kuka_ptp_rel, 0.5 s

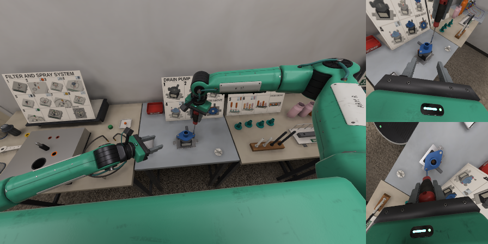R joints 89 33 -102 106 -95 77 -67, 544 -111 1103, 1 1 -100, 63 77 1, 33. L joints 31 58 -68 133 -156 30 29, 438 90 1074, 48 -72 -50, -83 -56 1, 55. Torso joints 842. Base. Head -5 53. Camera 130 -6 1624, 60 -6 -80, -9 -100 0

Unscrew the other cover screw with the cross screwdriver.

R: PTP_REL {A1 -1.03, A2 0.52, A3 1.14, A4 0.44, A5 -0.46, A6 0.80, A7 59.47}
R: GRIP(0.0)
L: PTP_REL {A1 -0.10, A2 -0.04, A3 -0.01, A4 -0.07, A5 -0.12, A6 -0.05, A7 0.00}
SET_torso({t1 0.8})
